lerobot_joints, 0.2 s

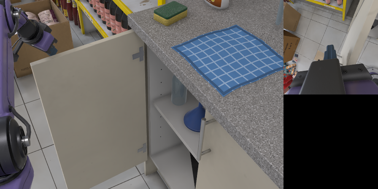R joints -18 -13 76 49 -34 31 72, 688 315 845, 54 -1 -84, -20 -97 -12, 0. Camera -109 -267 1506, 70 25 -67, 31 -95 -3
{"j1.pos": -18.3, "j2.pos": -13.4, "j3.pos": 76.4, "j4.pos": 49.2, "j5.pos": -34.4, "j6.pos": 30.8, "j7.pos": 71.5, "grip.pos": 0}

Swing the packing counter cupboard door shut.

{"j1.pos": -18.2, "j2.pos": -13.4, "j3.pos": 76.7, "j4.pos": 49.5, "j5.pos": -34.9, "j6.pos": 30.2, "j7.pos": 72.0, "grip.pos": 1}
